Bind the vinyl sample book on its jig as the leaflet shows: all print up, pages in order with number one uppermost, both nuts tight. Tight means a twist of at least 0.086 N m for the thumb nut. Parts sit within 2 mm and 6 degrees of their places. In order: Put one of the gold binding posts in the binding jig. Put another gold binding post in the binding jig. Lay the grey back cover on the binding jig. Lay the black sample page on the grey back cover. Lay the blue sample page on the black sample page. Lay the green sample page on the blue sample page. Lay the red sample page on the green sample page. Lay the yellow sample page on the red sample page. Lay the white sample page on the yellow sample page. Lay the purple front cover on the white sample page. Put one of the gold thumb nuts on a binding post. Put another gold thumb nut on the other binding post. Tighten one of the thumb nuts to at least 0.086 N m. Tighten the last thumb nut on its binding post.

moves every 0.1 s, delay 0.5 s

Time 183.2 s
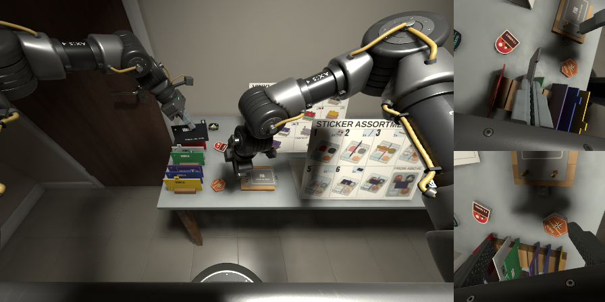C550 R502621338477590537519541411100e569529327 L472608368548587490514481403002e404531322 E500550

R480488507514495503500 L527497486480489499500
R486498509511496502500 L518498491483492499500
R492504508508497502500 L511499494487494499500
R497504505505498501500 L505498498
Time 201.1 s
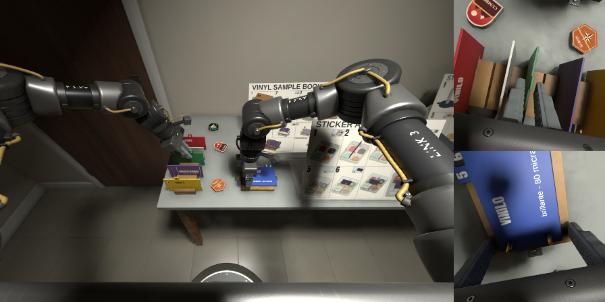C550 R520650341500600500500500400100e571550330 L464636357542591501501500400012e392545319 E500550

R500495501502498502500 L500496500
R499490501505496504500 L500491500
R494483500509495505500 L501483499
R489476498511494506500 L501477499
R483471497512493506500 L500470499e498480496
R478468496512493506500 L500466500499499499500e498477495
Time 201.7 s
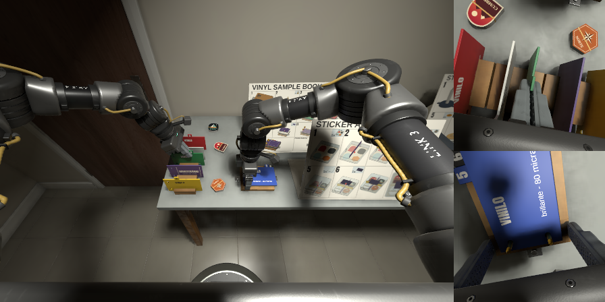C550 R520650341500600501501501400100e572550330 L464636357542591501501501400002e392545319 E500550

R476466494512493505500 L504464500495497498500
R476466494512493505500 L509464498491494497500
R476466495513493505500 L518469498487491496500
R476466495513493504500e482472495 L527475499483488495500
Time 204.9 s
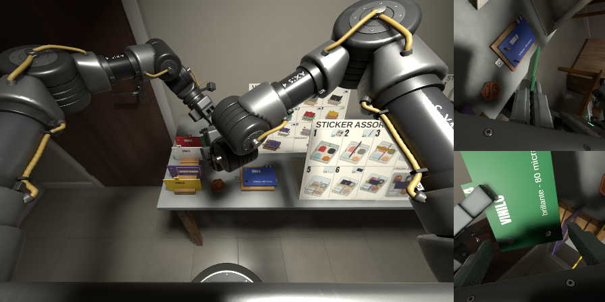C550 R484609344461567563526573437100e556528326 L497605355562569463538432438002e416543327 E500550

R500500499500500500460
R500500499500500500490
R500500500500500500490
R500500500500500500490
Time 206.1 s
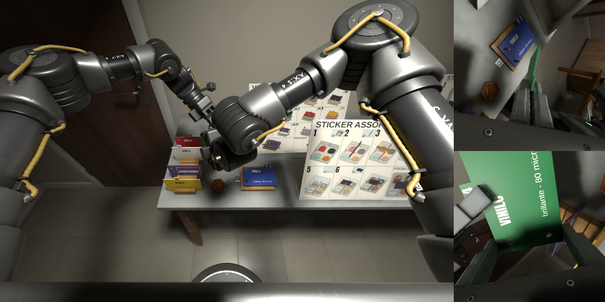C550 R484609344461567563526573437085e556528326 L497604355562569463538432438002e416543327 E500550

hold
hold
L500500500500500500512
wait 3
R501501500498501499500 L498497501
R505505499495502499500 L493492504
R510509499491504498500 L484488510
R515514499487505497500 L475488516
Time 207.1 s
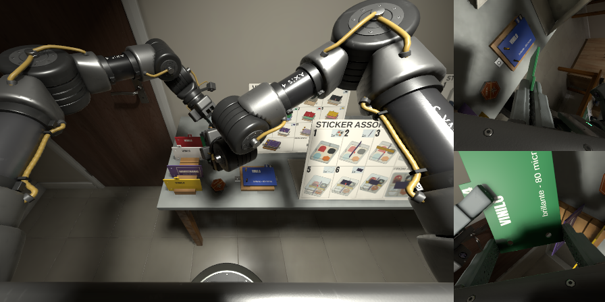C550 R484609343461568563526573437085e556528326 L497604355562569462538432438011e416543327 E500550

R521518499484506497500 L468499522505502500500
R526523499484506497500 L464518526512505500500
R529525500484507496500 L463531529520510501500
R530526499484507495500e520511502 L462535530528515503500
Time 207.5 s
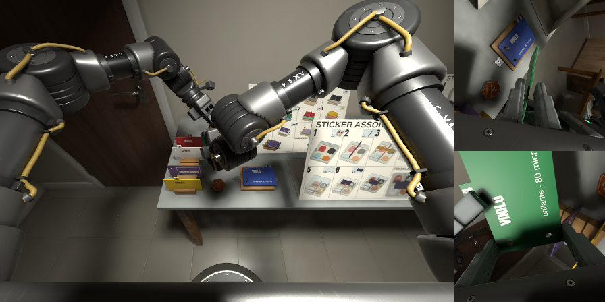C550 R485611343463571560526570433085e557528327 L495602356562569462538432438014e416540327 E500550

R530526499485507495500e517510501 L464535528532518505500
R531526498486507494500 L468536524533520506500e486498496
R530524498486508494500 L478532517529519507500e487497496
R530524499486508494500 L489526510523515507500
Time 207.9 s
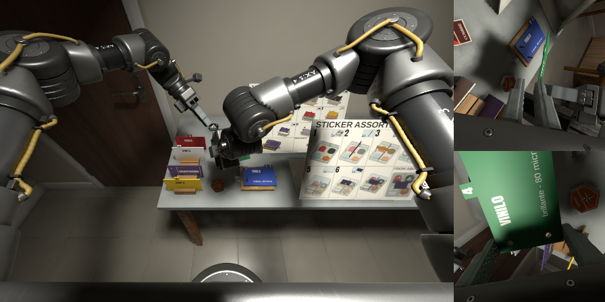C550 R493618343471583547523554419085e565531328 L482603365561572466536437431014e415538326 E500550

R526523498486508494500 L498516504514509505500
R521520498487508493500 L500506501506504502500
R514517497488507493500
R506512498490506494500 L499500500501500500500
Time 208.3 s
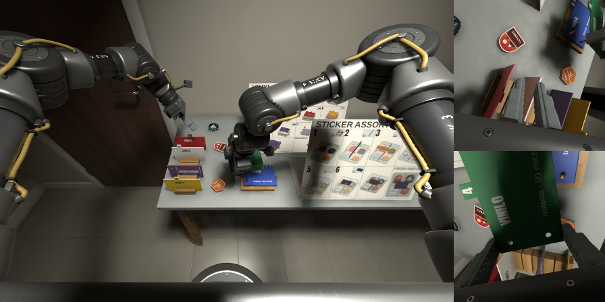C550 R508631343483595527515529406085e575538329 L466621378548587490512482402014e410538325 E500550

R501507499494504496500
hold
hold
hold
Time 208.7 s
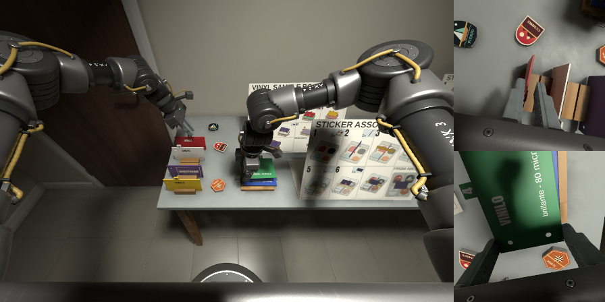C550 R518641342495600507505508400085e574544329 L464627380542591500501500400014e408537324 E500550

hold
R500500500
R500502500 L500503499
R500503500 L500505499
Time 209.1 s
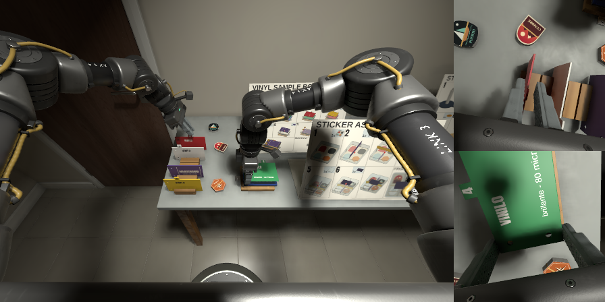C550 R519643341500600500500500400085e572545330 L464627380543591501501501400014e408537324 E500550

R500503500 L500505500
R500503499501500501500 L500505500
R500504499 L500505500
R500505500 L500505500
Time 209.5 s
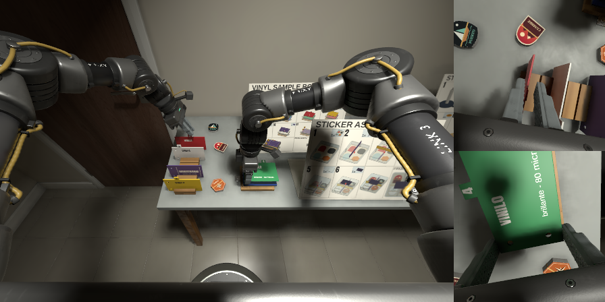C550 R519643341500600500500500400085e572545330 L464627380542591501501501400014e408538324 E500550

R500505500 L500505500
R500505500 L500506500
R500505500 L500506500
R500505500 L500505499
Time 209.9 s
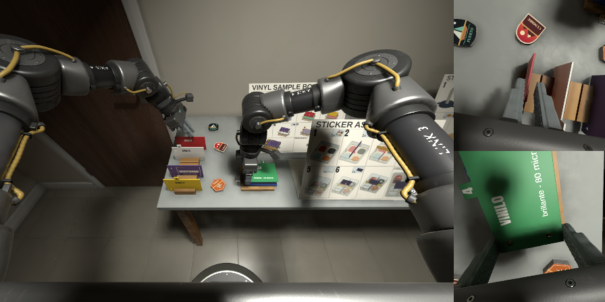C550 R519645341499600501500501400085e572546330 L464629379542591501501500400014e408539325 E500550

R500505500 L501505499
R500504500500500500515 L501505500
R500503500 L500505500
L500505500
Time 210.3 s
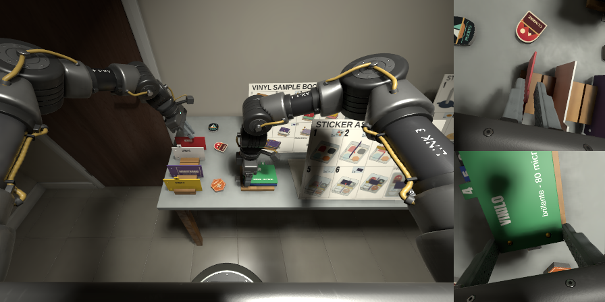C550 R519647341499600501500501400085e572548330 L464632380542591501501500400014e409541325 E500550

R500500499 L500505500
L500505500
hold
hold
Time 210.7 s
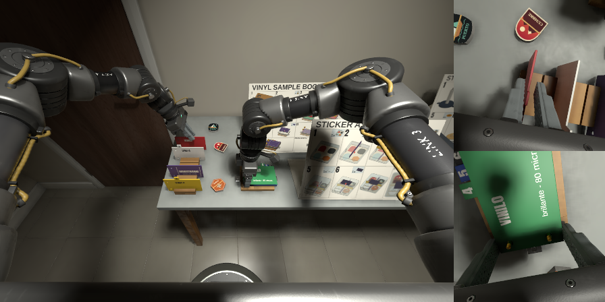C550 R519649341499600501500501400090e572550330 L464634380542591501501500400014e409543325 E500550

L500500500500500500486
hold
hold
hold
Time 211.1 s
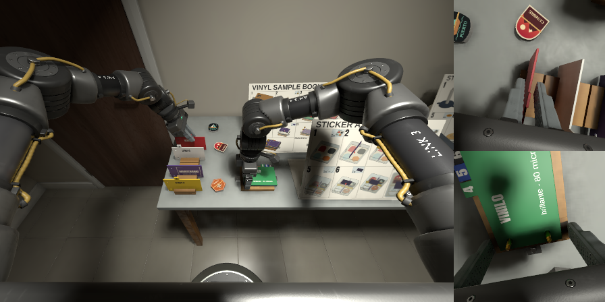C550 R519650341499600501501501400100e572550330 L464636380542591501501500400014e409544326 E500550

hold
hold
R500495501503498502500 L500495499
R499490501506496503500 L500489499
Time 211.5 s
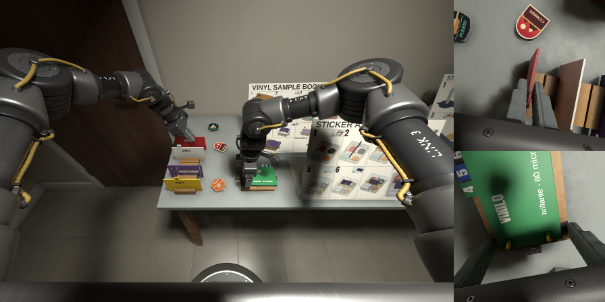C550 R519650341499600501500501400100e572550330 L464636380542591501501500400003e409544326 E500550

R494483500508495504500 L500481500
R489477498510494506500 L501474499
R483472496512493506500 L500466499
R479469495512493505500 L501462499499500500500
R476467494512493505500 L506460495495497499500
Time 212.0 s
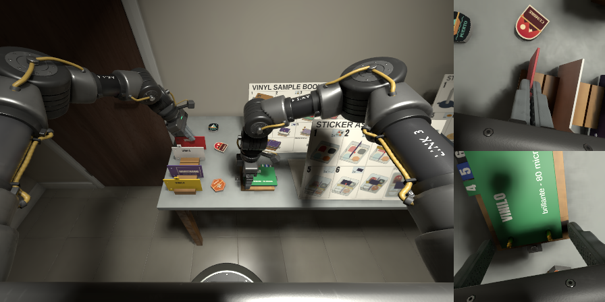C550 R519648341497600505503505400100e574548330 L464634379542591501501500400002e409543325 E500550

R476466495512493505500 L512464490491494497500
R477466495512493505500 L522472484487491495500
R477466494513493504500e483473495 L530482479483488495500
R477467494513494504500 L534490476481487495500
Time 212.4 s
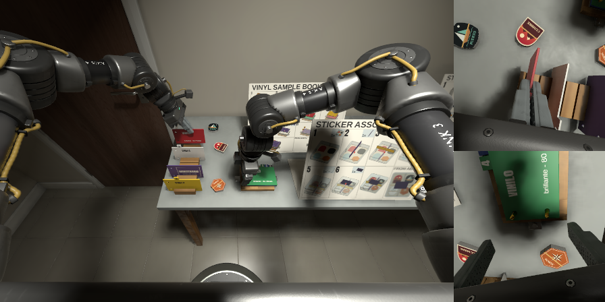C550 R512636340487597521512523403100e575541329 L464620379542591501501500400002e407534323 E500550

R476466494513494504500 L534494474481488496500
R476466494513494504500 L535496473480488496500e509512505
R478469496513494503500 L534496475480489497500e509511505
R478479501513494503500 L530496477480489498500
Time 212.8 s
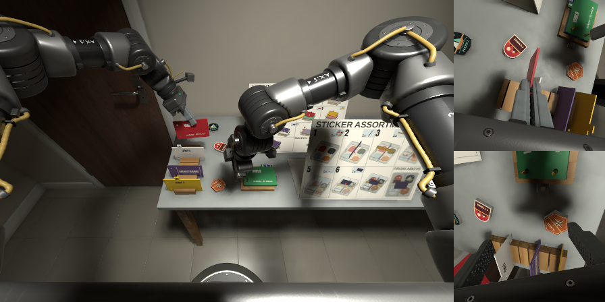C550 R502621338477590537520542411100e570530327 L473608373548587490514481403002e409530323 E500550

R480490507513495502500 L525497481480490498500
R486499510511496502500 L518498487483492499500
R492504509508497502500 L511498492487494499500
R498504505505498501500 L505499496493497500500
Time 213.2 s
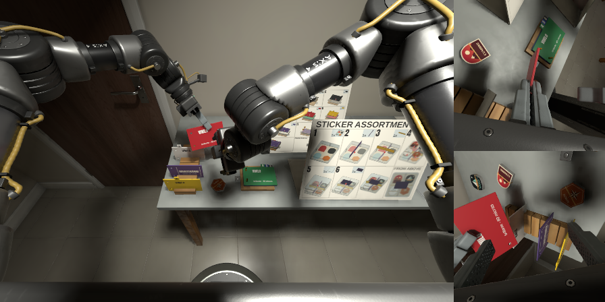C550 R492606336468579552524560423100e560519324 L488606362556579475529453417002e413535325 E500550

hold
L501499499500500500500
hold
R499500501
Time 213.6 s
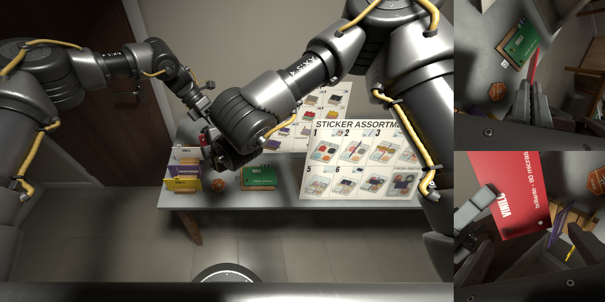C550 R485604339462569561527572436100e554521324 L497604355561570464538433436002e416541327 E500550

R498504505500501500500
R497508508
R496510509
R496509509500500501500
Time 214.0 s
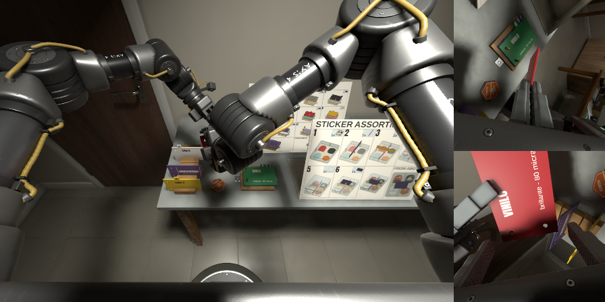C550 R485605339461568562527573437100e554522324 L497604355562569463539432438002e416541327 E500550

R498505505
hold
hold
R500500499500500500460
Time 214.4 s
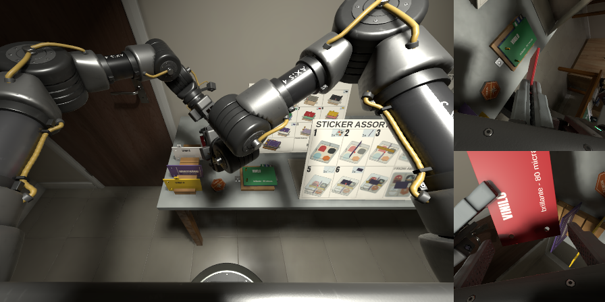C550 R484608342462568563527573437100e554525325 L497604355562569463539432438002e416541327 E500550

R500500500500500500460
R500500500500500500460
R500500500500500500460
R500500499500500500490
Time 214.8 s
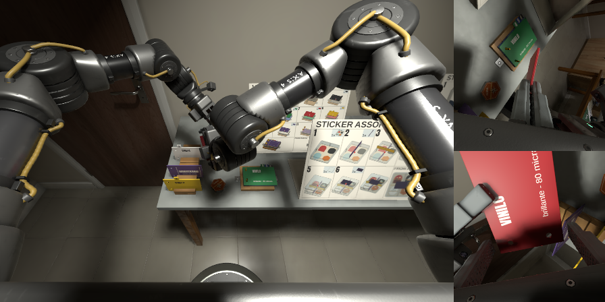C550 R483609343461568563526573437100e555528326 L497604355562569463539432438002e416541327 E500550

R500500499500500500490
R500500499500500500490
hold
R500500500
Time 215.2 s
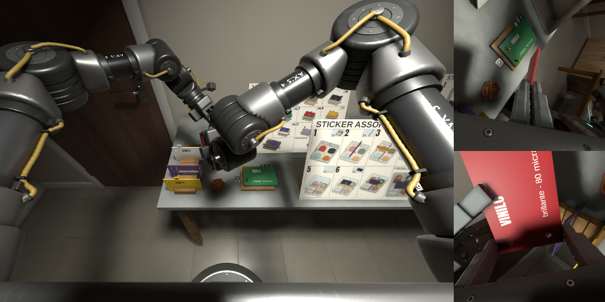C550 R483609343461568563526573437085e555528326 L497604355561569462539432438002e416541327 E500550

hold
hold
hold
hold
L500500500500500500512
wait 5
R502501499498501499500
R505504499494502499500
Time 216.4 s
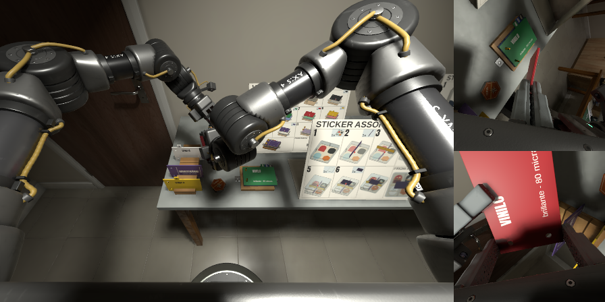C550 R483609343461568563526573437085e555528326 L497604355562569463539432438014e416541327 E500550

R509509499490504498500 L498497501
R515514499487505497500 L494492504
R521518499485506497500 L485488504
R527523498484506497500 L475486501
R529525499485507496500e522510503 L471497489503501500500
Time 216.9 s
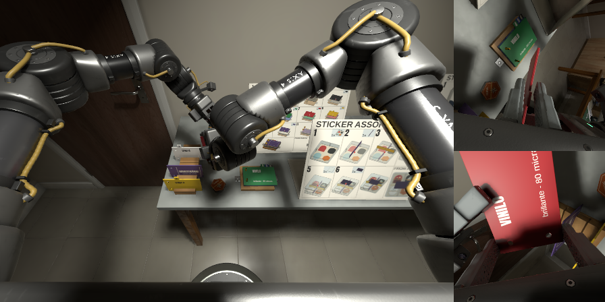C550 R484610343463571560526570434085e556528326 L497604355562569463539432438014e416541327 E500550

R530526499485507495500 L471513475509504500500
R529526499485507495500 L470525465516508500500
R530526498485507494500 L470528463521511501500
R530525498486508494500 L472528464524513502500e459500478
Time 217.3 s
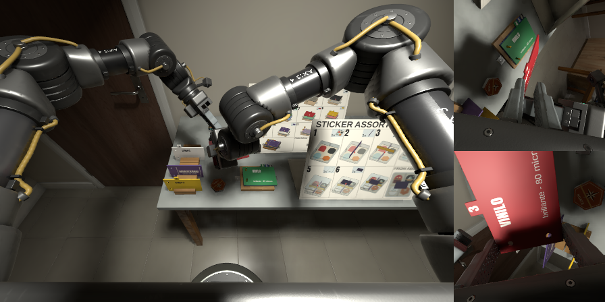C550 R493618343471584547522553418085e564531328 L491600356562569463539432438014e412538326 E500550

R531525499486508494500 L472528464525515503500
R527523498486508494500 L474528467524516505500
R522520498486508493500 L477531472523516506500
R514517498488507493500 L483530481520514506500
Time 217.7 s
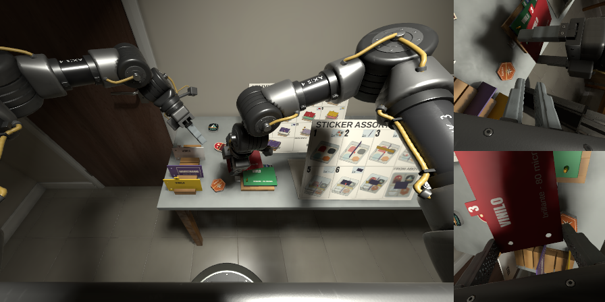C550 R506630342482594529516532407085e573537329 L478609343558577473531448420014e392541318 E500550

R506513499491505494500 L491524492516512505500
R502508499494504496500 L497515499510508504500
L500507500
hold
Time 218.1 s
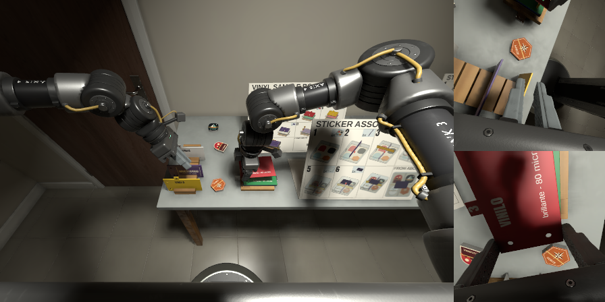C550 R518639342494599509506510401085e576543329 L467622329548587491513483402014e379542311 E500550

hold
hold
hold
hold
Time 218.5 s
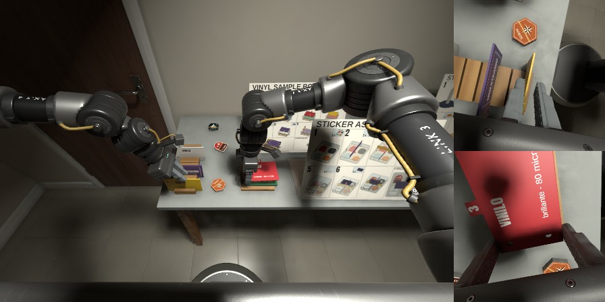C550 R519643341500600500500500400085e572546330 L465629327543590500501500400014e379544310 E500550

R501500501
hold
hold
L500500500
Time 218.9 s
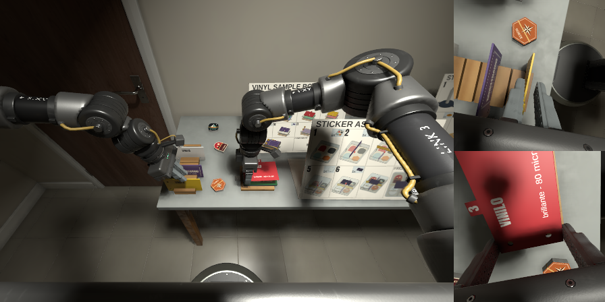C550 R519643341500600500500500400085e572545330 L465629327542591500501500400014e379544311 E500550

hold
hold
R500501500 L500502500
R501502500 L500505500
R501503500 L500506500
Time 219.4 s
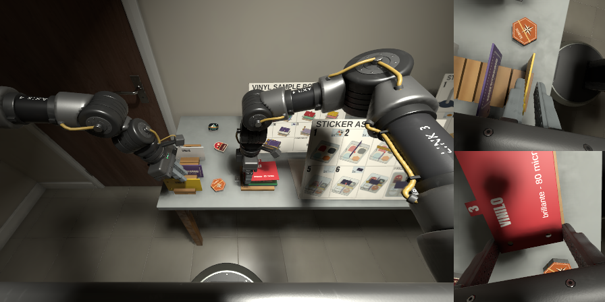C550 R520643342500600500500500400085e572545330 L465629327542591500501500400014e379544311 E500550

R501503500 L500505500
R500504500 L500505499
R500504499 L500505499
R500504499 L500505500
R500504500 L500505500501500500500
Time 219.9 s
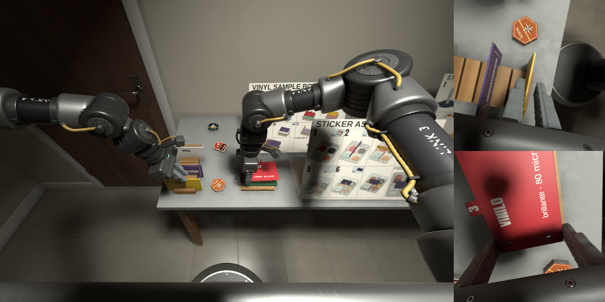C550 R520644342500600500500500400085e572546330 L465631327543591500501500400014e379545311 E500550

R500505500 L500505500
R500505500 L500505500
R500504500 L500505500
R500504500 L500505500
